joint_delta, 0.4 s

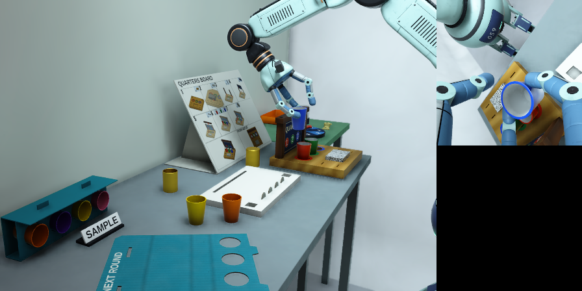R joints 0 33 74 0 107 0, 396 3 195, -69 0 -72, 72 0 -69, 43, tips 0 -29 147, 26 15 148, -26 15 147. Torso joints 209. Base. Camera 129 1127 398, 40 -88 -26, -91 -42 1

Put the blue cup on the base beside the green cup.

R583446581578469577485t500500500i491498497m509499498
